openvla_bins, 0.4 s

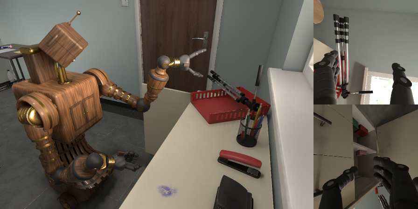R -106 303 999, 75 20 63, -52 -40 75, 39, tips 0 -29 145, 23 27 146, 0 27 147, -23 27 147. L 265 -247 1131, 97 -4 24, 8 -89 -45, 126, tips 0 76 145, 23 -74 147, 0 -74 146, -23 -74 147. Camera 911, -1 -88 -48

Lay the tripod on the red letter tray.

128 128 128 128 128 128 77 128 128 128 128 128 128 128 128 128 128 128 128 105 120 125 128 128 128 255 128 128 128 128 128 128 128 128 128 128 128 128
